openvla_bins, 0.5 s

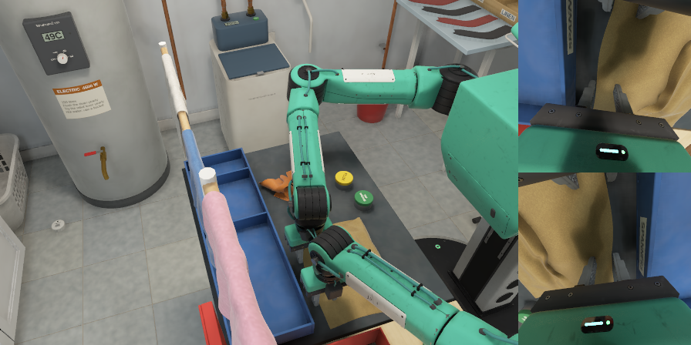R 124 212 1059, 5 70 72, -96 24 -17, 32. L 154 295 977, 4 69 72, 96 -24 17, 35. Base. Camera 923, -5 -70 -71

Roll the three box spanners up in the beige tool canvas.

131 126 128 129 128 128 54 131 127 129 128 128 128 54 128 128 128
